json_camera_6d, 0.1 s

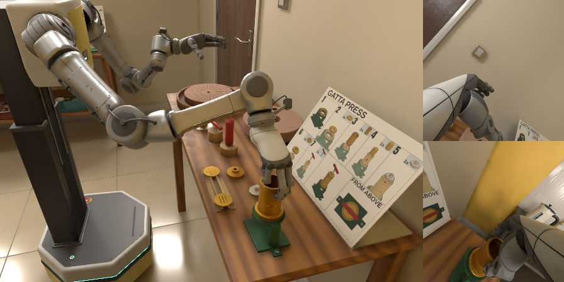R 152 107 747, 1 85 52, 27 50 -82, 48, tips 13 19 134, 27 81 135, 7 85 136, -11 47 61. L 3 -364 1205, 68 50 -54, -73 57 -39, 104, tips 9 10 133, 25 -112 135, 6 -113 135, -11 -113 131. Base. Camera 646, 0 -85 -52
{"right": {"position": [0.152, 0.107, 0.747], "rotation": [0.963, -0.148, 0.223, 0.268, 0.499, -0.824], "gripper": 0.048, "thumb": [0.013, 0.019, 0.134], "index": [0.027, 0.081, 0.135], "middle": [0.007, 0.085, 0.136], "ring": [-0.011, 0.047, 0.061]}, "left": {"position": [0.003, -0.364, 1.205], "rotation": [-0.112, -0.656, -0.746, -0.727, 0.566, -0.389], "gripper": 0.104, "thumb": [0.009, 0.010, 0.133], "index": [0.025, -0.112, 0.135], "middle": [0.006, -0.113, 0.135], "ring": [-0.011, -0.113, 0.131]}, "base": [0.000, 0.000, 0.000]}

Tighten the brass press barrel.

{"right": {"position": [0.148, 0.106, 0.746], "rotation": [0.964, -0.141, 0.224, 0.264, 0.504, -0.822], "gripper": 0.033, "thumb": [0.015, 0.033, 0.131], "index": [0.025, 0.074, 0.134], "middle": [0.007, 0.075, 0.133], "ring": [-0.011, 0.047, 0.061]}, "left": {"position": [0.002, -0.364, 1.205], "rotation": [-0.113, -0.656, -0.746, -0.726, 0.567, -0.388], "gripper": 0.104, "thumb": [0.009, 0.010, 0.133], "index": [0.025, -0.112, 0.135], "middle": [0.006, -0.113, 0.135], "ring": [-0.011, -0.113, 0.131]}, "base": [0.000, 0.000, -0.001]}
